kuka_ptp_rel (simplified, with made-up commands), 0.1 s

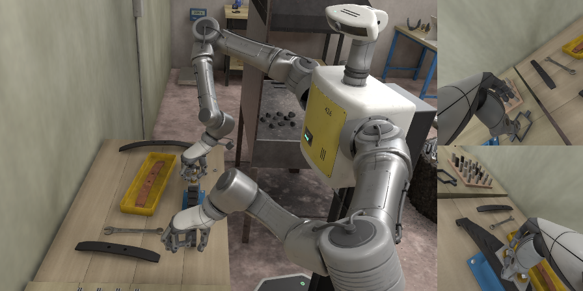R joints 94 61 -119 133 -153 54 -74, 469 -202 150, -1 -1 -100, 97 23 -1, 12, tips 16 31 122, 18 71 124, 7 47 80, -11 44 71. L joints 74 72 -96 139 30 -63 92, 542 196 234, 0 0 -100, -98 18 0, 50, tips 13 -17 134, 26 -84 135, 7 -84 135, -11 -44 72. Torso joints 814. Base. Camera 623 850 939, -19 -83 -52, -98 19 5

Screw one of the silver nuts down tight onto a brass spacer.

R: PTP_REL {A1 2.04, A2 0.69, A3 -3.26, A4 -4.38, A5 4.77, A6 -13.48, A7 -15.55}
R: GRIP(10.0)
R: SET_thumb({thumb_x 0.6, thumb_y 2.5, thumb_z 0.0})
R: SET_index({index_x -0.2, index_y -2.9, index_z 0.9})
L: PTP_REL {A1 -0.01, A2 0.10, A3 0.01, A4 -0.06, A5 0.05, A6 0.17, A7 -0.08}
